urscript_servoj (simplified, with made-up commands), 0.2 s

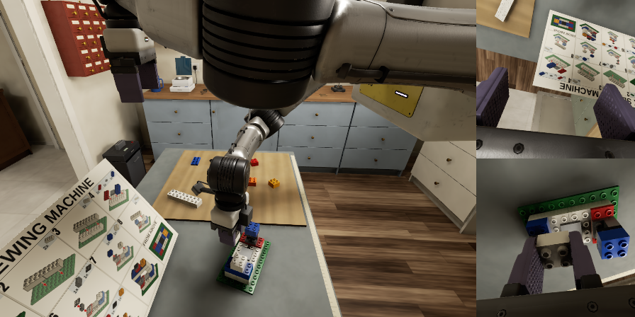R joints 51 -3 -77 77 48 -94 -79, 443 126 112, 0 0 -100, -44 -90 0, 31. L joints 93 14 -78 70 88 -103 56, 614 49 443, 0 0 -100, 0 100 0, 94. Torso joints 480. Base. Camera 437 516 549, -3 -86 -50, -100 3 0
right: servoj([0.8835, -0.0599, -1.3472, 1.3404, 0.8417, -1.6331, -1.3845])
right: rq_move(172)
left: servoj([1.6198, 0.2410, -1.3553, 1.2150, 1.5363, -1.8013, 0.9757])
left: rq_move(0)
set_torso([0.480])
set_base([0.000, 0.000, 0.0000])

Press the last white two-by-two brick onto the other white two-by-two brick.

right: servoj([0.8758, -0.1365, -1.3731, 1.2688, 0.8266, -1.6114, -1.3977])
right: rq_move(255)
set_base([0.000, 0.000, -0.0001])
